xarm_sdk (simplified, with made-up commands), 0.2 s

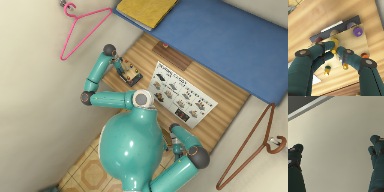R 266 -114 109, 17 -99 -1, 35 7 -93, 126, tips 0 -75 146, 12 74 147, -12 74 147. L -175 502 139, 1 0 -100, -35 94 0, 3, tips 0 10 145, 12 -10 147, -12 -11 147. Base. Camera 162 35 1073, -15 28 -95, 99 10 -13
right.set_servo_cartesian([266.2, -113.6, 109.1, -90.8, 21.0, -170.7])
right.set_gripper_position(850)
right.move_thumb(0.0, -74.9, 145.6)
right.move_index(11.5, 73.6, 146.7)
right.move_middle(-11.5, 73.6, 146.7)
left.set_servo_cartesian([-175.1, 501.8, 139.5, -179.9, 0.7, -159.4])
left.set_gripper_position(23)
left.move_thumb(0.0, 9.8, 145.3)
left.move_index(11.5, -10.1, 146.6)
left.move_middle(-11.5, -11.4, 146.5)
base.move(0.0, 0.0, 0.0)

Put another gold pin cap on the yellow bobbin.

right.set_servo_cartesian([266.5, -113.0, 109.0, -90.8, 21.0, -170.6])
left.set_servo_cartesian([-174.4, 502.4, 126.5, -179.8, 0.4, -159.5])
left.set_gripper_position(0)
left.move_thumb(0.0, 1.4, 141.5)
left.move_index(11.5, -1.9, 143.1)
left.move_middle(-11.5, -3.6, 143.6)
base.move(0.0, 0.1, 0.0)
